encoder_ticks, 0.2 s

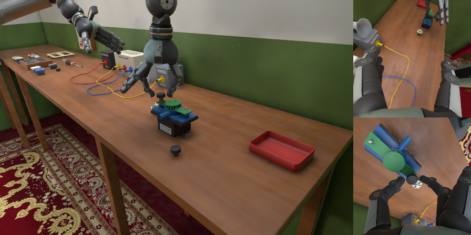R joints 114 17 -112 97 -70 25 21, 510 -47 106, -7 5 -100, -85 52 9, 33, tips 0 -26 145, 23 102 129, 0 24 146, -23 102 129. L joints 19 81 -4 109 -69 37 147, 485 319 190, 24 -77 -59, -93 -37 9, 126, tips 0 76 145, 23 -74 147, 0 -74 147, -23 -74 147. Torso joints 613. Base. Camera 198 -604 335, 49 75 -44, 82 -56 -5
3345,2241,776,3153,1247,2335,2292,33,0,-26,145,23,102,129,0,24,146,-23,102,129,2270,2973,2000,3283,1268,2466,3725,126,0,76,145,23,-74,147,0,-74,147,-23,-74,147,613,0,0,2048

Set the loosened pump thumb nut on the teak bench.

3329,2271,802,3179,1247,2301,2595,32,0,-25,145,23,102,130,0,24,146,-23,102,129,2274,2972,1997,3283,1267,2466,3726,126,0,76,145,23,-74,147,0,-74,147,-23,-74,147,612,0,0,2048
